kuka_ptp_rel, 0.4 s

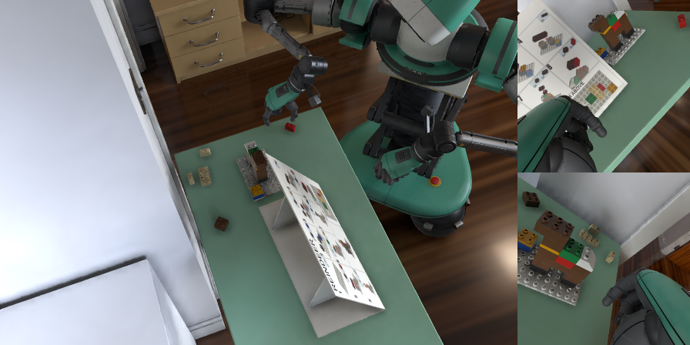R joints 105 80 -79 141 60 -107 105, 441 -307 119, 0 0 -100, 62 -79 0, 38, tips 15 10 124, 15 83 126, 7 43 74, -10 40 66, -22 40 59. L joints 87 52 -61 123 81 -68 8, 486 56 122, 0 -4 -100, -52 85 -3, 30, tips 15 -16 124, 15 -77 125, 7 -44 74, -10 -40 66, -22 -39 59. Torso joints 105. Base. Camera 1369 249 1546, -44 -31 -84, -47 88 -8

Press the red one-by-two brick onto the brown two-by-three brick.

R: PTP_REL {A1 7.33, A2 -2.24, A3 -12.70, A4 1.63, A5 3.73, A6 -6.36, A7 21.18}
R: GRIP(37.8)
L: GRIP(29.5)
